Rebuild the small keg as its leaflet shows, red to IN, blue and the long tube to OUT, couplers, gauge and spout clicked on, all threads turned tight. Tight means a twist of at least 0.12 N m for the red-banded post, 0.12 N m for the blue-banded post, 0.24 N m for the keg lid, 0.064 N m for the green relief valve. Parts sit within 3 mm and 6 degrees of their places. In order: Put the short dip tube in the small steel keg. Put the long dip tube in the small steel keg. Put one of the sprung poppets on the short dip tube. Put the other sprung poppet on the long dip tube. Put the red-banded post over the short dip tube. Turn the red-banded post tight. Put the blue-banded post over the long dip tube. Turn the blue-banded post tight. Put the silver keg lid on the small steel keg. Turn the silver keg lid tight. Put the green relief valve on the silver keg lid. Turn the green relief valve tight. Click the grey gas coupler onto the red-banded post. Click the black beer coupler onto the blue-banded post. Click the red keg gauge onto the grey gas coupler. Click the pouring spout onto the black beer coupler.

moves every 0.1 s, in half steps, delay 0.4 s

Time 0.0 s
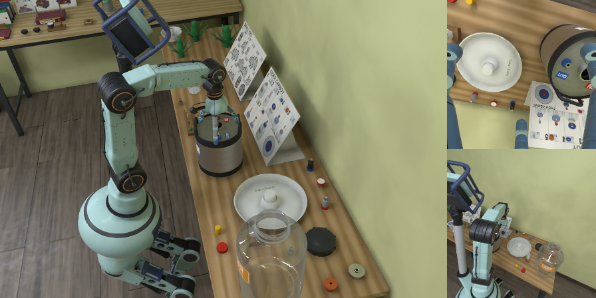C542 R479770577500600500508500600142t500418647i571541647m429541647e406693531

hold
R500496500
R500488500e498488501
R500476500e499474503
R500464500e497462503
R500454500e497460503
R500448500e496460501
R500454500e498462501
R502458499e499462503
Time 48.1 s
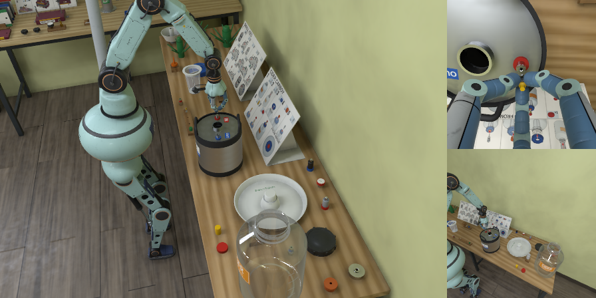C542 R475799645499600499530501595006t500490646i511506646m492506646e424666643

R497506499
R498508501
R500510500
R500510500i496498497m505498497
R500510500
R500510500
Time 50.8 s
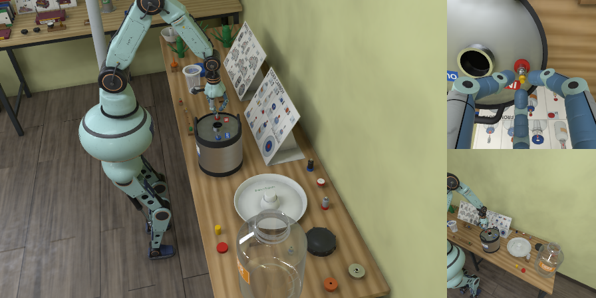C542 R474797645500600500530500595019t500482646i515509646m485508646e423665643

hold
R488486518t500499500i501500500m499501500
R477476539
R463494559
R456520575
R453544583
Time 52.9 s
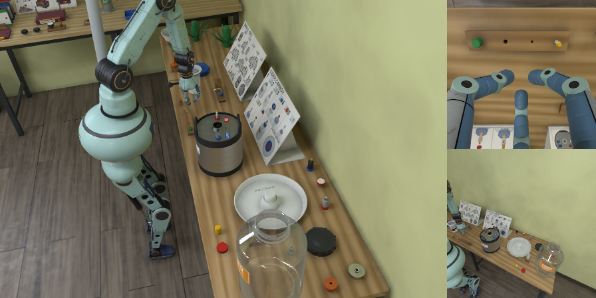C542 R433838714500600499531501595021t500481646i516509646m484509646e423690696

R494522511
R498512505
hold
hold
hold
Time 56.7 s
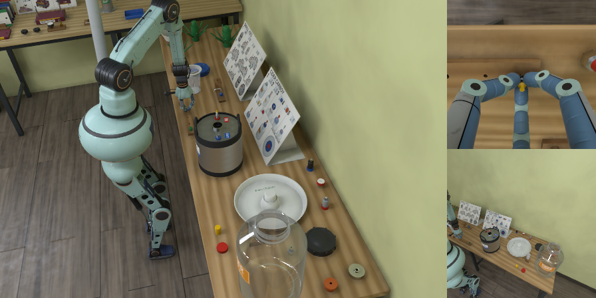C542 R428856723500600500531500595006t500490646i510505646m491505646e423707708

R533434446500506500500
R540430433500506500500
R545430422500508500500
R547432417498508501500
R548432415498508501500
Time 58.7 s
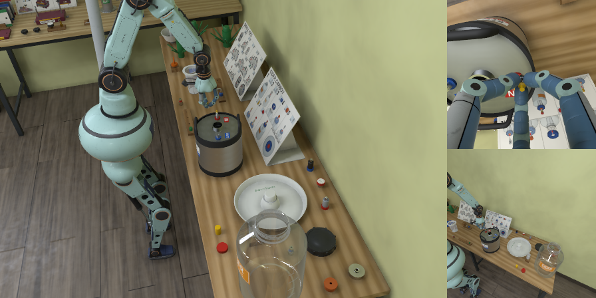C542 R468793638501600502555498584005t500490646i510505646m491505646e414660641

R521516421497504499500
R516522447497504499500
R510526470
R504520488498502501500
R500512496
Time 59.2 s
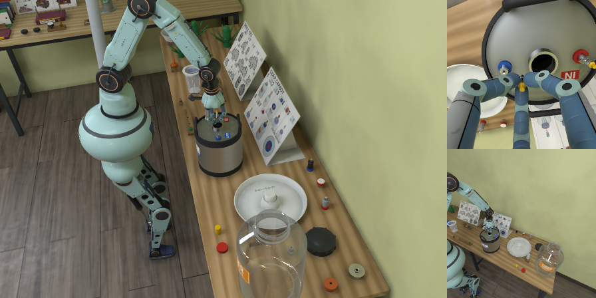C542 R475795614500600501559499581006t500490646i510506646m491506646e421664629

hold
R500502500497500499500
hold
hold
R500504500
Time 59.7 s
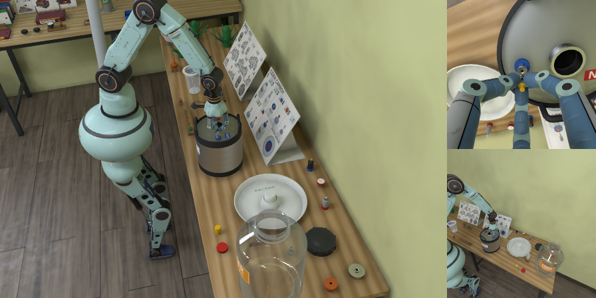C542 R476799610500600501561499580006t500490646i510506646m491506646e425667627

R501510502
R499512503
R499510503
R500510500
R500510500
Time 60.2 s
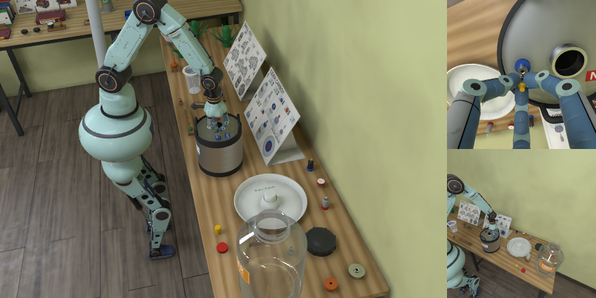C542 R476801610500600500560500580006t500490646i510506646m491506646e426668627

R500510500
R500508500
hold
R500502500
hold
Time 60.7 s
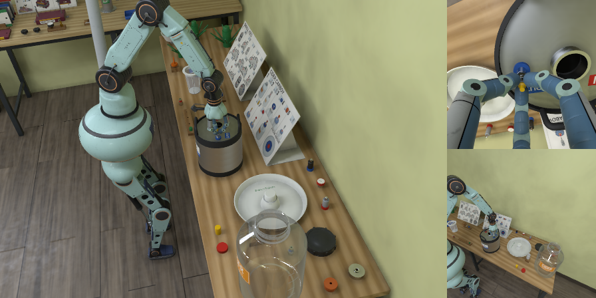C542 R476803610500600500560500580006t500490646i510506646m491506646e427669626

hold
Rt500502499i497498499m503498499
Rt500501500i499499500m501499500
Rt500499500i501501500m499501500
Rt500497500i503502500m497502500
Rt500495500i504502500m496503500
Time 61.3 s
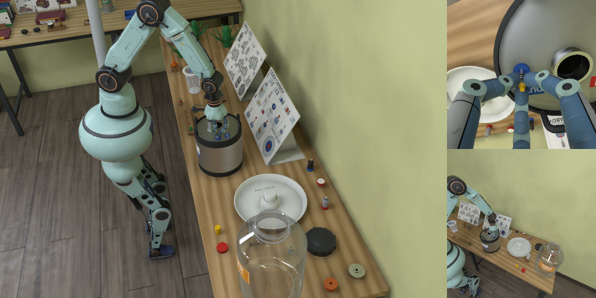C542 R476804610500600500560500580006t500490646i510506646m491506646e428669626

hold
Rt500496500i502501500m497502500
Ri501501500m498501500
Rt500498500i501501500
R500496500m499500500
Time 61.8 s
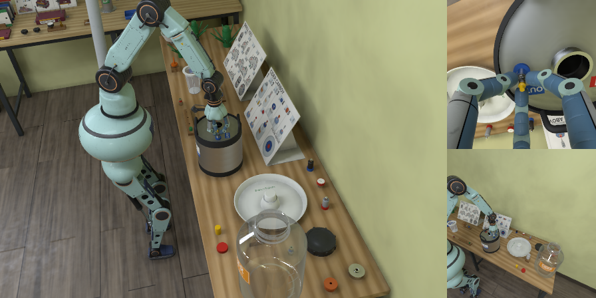C542 R476804610500600500560500580015t500485646i514508646m487508646e428669626

R500488500
R500476500m499500500
R500466500
R500472500
R500482500
hold
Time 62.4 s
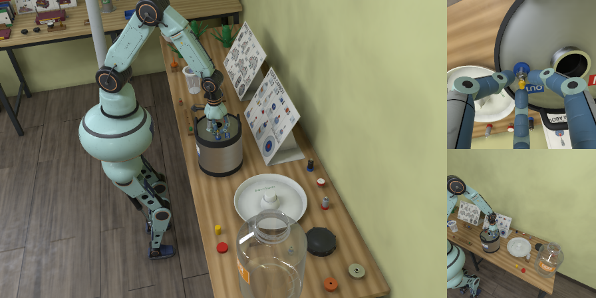C542 R476801610500600500560500580019t500482646i515509646m485509646e426668627

hold
hold
R495480519500498500500t500492500i507504500m493504500
R488462541500496500500
R481466567500492500500
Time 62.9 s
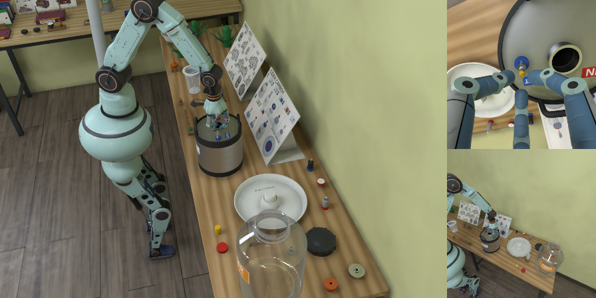C542 R476797610500600500560500580019t500482646i515509646m484509646e423666628

R475482589501488502500
R470492604501486502500
R465500614503484501500
R462508618502482499500
R460516618502482499500
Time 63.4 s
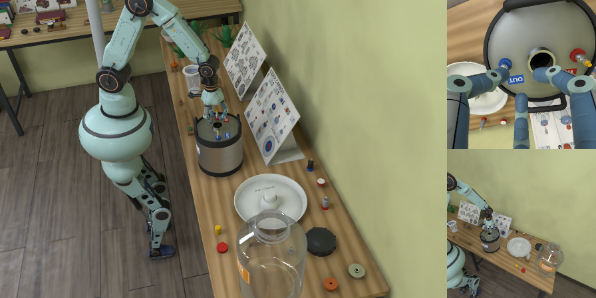C542 R472790624500600499556500583035t500474646i522512646m478513646e416661635

R459528615503482501500
R458536613503482501500
R460544608503482501500
R458550607503482501500
R456554607503482501500
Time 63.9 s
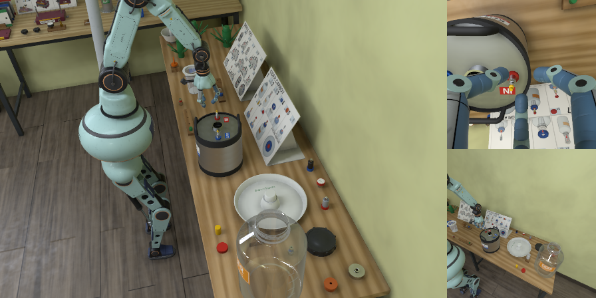C542 R462793655500600499542501591035t500474646i522513646m478513646e412659647

R457554605502482499500
R456554603502482499500
R453554604503482501500
R452554602503482501500
R452554602503482501500
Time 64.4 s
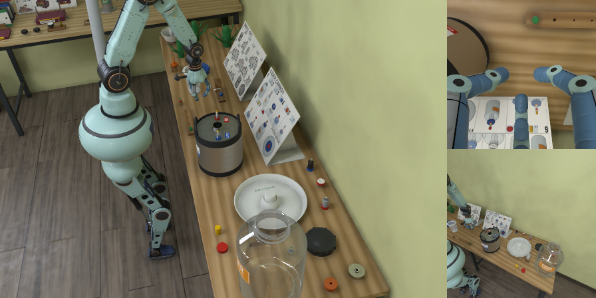C542 R450807684500600499526501597035t500474646i522513646m478513646e417665663

R449554601503482501500
R447554602503482501500
R447554600502482499500
R445556601502482499500
R445558596503482501500
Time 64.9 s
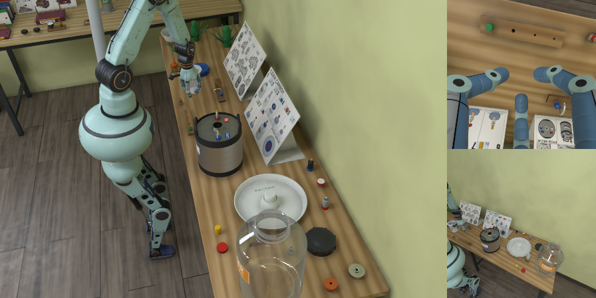C542 R437821711500600499509501600035t500474646i522513646m478513646e418677686

R448564591503482501500
R457566572503484501500
R470560550503488501500
R484550530502492499500
R491540516502494499500
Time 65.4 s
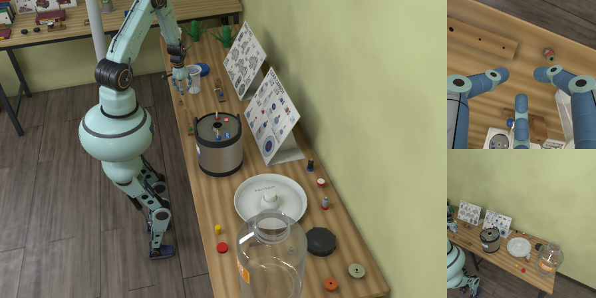C542 R421838739500600499491501600035t500474646i522513646m478513646e411692707

R496526506
R499514503
hold
hold
hold
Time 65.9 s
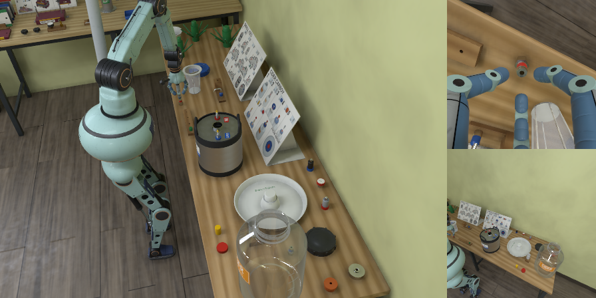C542 R418849745500600500485500599035t500474646i522513646m478513646e410704715

R501514497
R501528497500498500500
R502540499
R501546502
R500542500500498500500
R500528500
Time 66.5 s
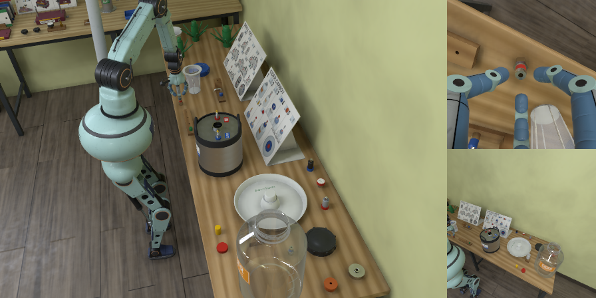C542 R418852745500600500484500599035t500474646i522513646m478513646e410707716

R500514500
R500506500
R500504500
hold
hold
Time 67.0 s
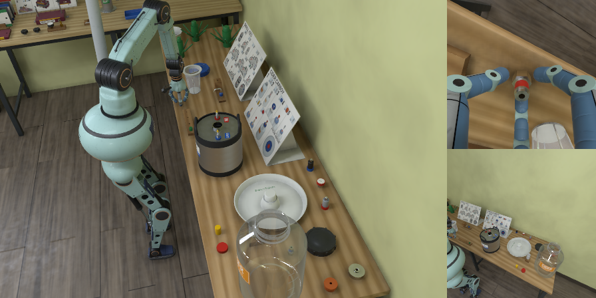C542 R418861745500600500483500599035t500474646i522513646m478513646e411715719

Rt500504500i496498500m504498500
hold
Rt500504500m504498500
Rt500504500i496498500m504498500
Rt500504500i496498500m504498500
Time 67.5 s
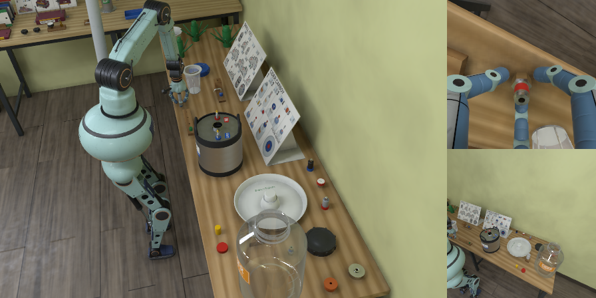C542 R418862745500600500483500599032t500476646i521512646m479512647e412716719

Rt500504500i496498500m504498500
Rt500504500i496498500m504497500
Rt500504500i496498500m504497500
Rt500502499i497498498m503498498
Rt500506497i491495495m509495495
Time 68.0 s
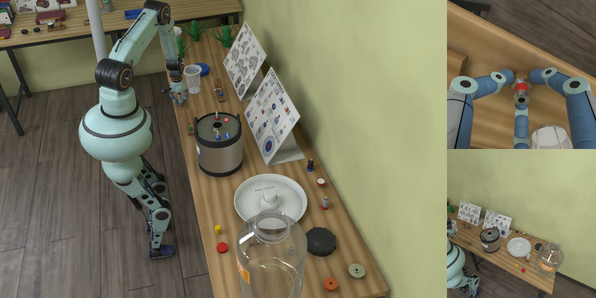C542 R418862745500600500483500599020t500482646i516509647m484509647e412716719

Rt500511494i486492491m515491491
Rt500512494i484491491m516491491
Rm516491491
Ri485492492
hold
hold
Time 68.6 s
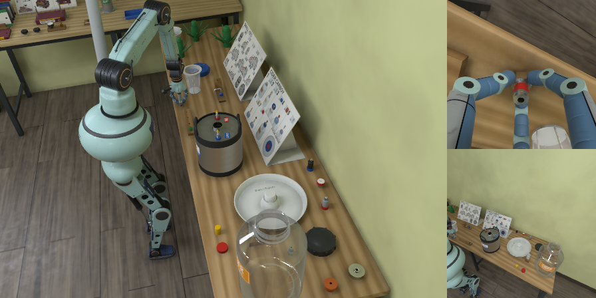C542 R418862745500600500483500599017t500484646i514508646m486508646e412716719

R500492500
R500482500
R500460500
R499436498500498500500
R502416493500492500500
R508404486500482500500
R520402464498476501500
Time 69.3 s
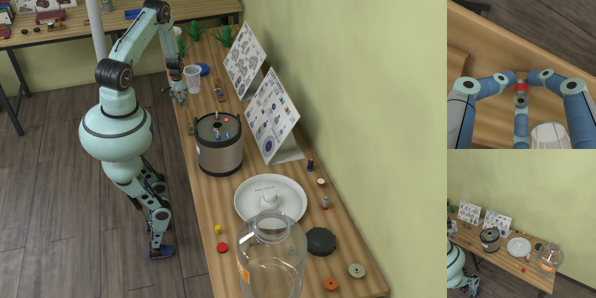C542 R418856745500600500483500599016t500484646i514508646m486508646e411712718

R532408440498472501500
R543424419498470501500
R554438406498470501500
R557446403498470501500
R558444400499470498500
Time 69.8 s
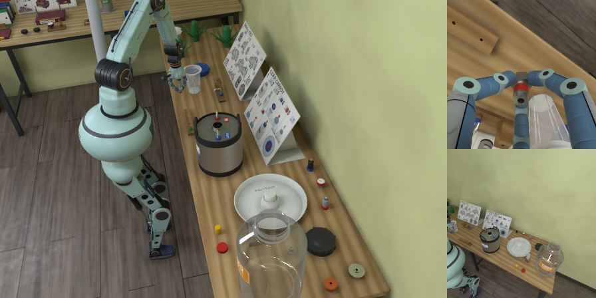C542 R422833738500600500467500594016t500484646i514508646m486508646e410689705

R556446401499472498500
R554446402497470499500
R556446401497470499500
R555446399497470499500
R556446401498470501500
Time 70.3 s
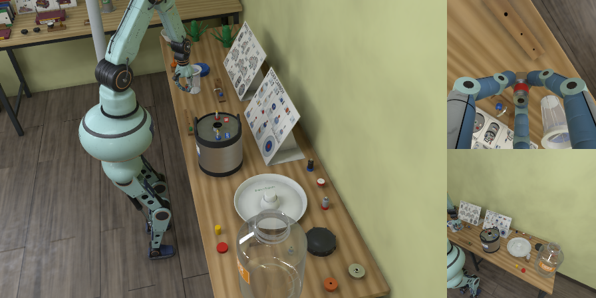C542 R438815709500600501440499580016t500484646i514508646m486508646e416673683

R556446401498470501500
R558446400497470499500
R556446401497470499500
R558446400497470499500i486491492
R558448402497472499500
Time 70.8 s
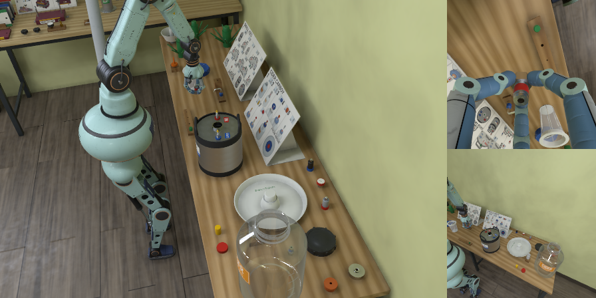C542 R453800682499600501419499559016t500484646i514508646m486508646e415663661

R560452400497470499500
R556464401496470500500
R546498420496474500500
R531534447497480499500
R518546474497486499500
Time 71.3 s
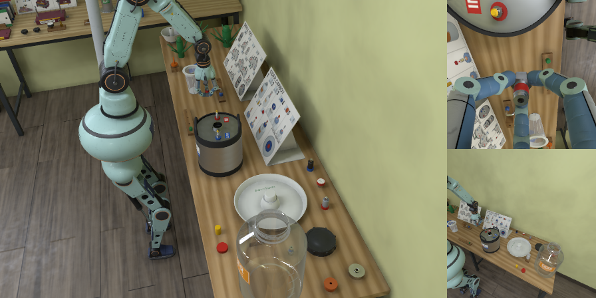C542 R467787658500600501407499537016t500484646i514508646m486508646e411658646

R507540491497490499500
R502526499500494500500
R500514500
hold
R500502500499500498500
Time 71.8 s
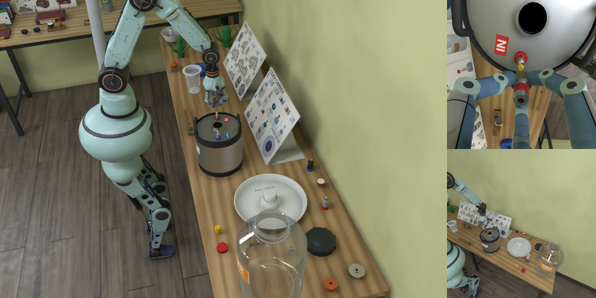C542 R474793645500600500402500520016t500484646i514508646m486508646e419663643

R500500500
hold
hold
R500508500
R500516500
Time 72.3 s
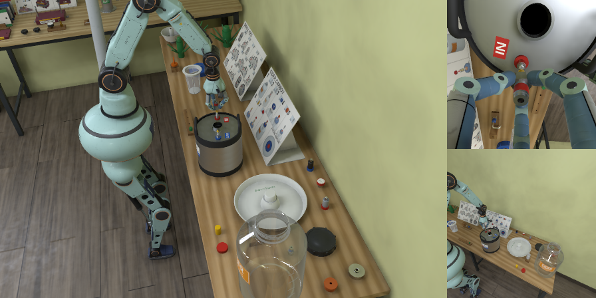C542 R474795645500600500402500519016t500484646i514508646m486508646e420663643

R500524500
R500528500
R500528500
R501524502
R500518500
R500512500
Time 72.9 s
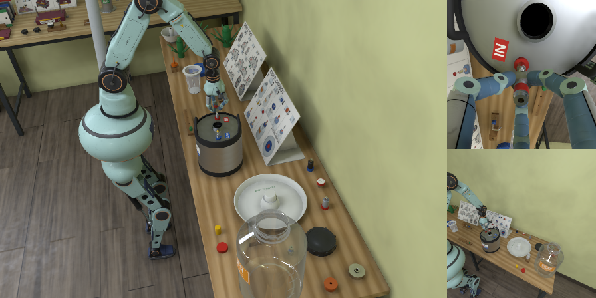C542 R474799645500600500402500519016t500484646i514508646m486508646e424666643

R500508500t500512494i486493493
R500506500
R500506500
R500508500
R500510500
